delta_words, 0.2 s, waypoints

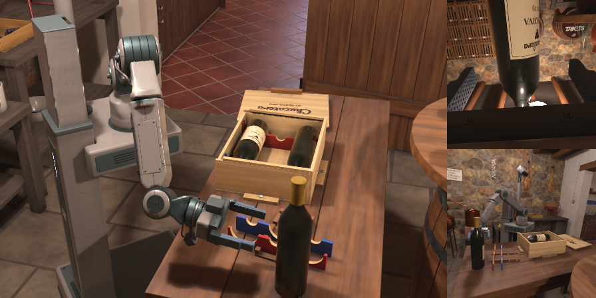R 67 764 960, 95 13 -27, 27 2 96, 108. Base. Camera 913, 0 50 86, 100 0 0

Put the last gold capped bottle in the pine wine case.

R right 7 down 28 near 9 cw 1 tipright 1 B500500500
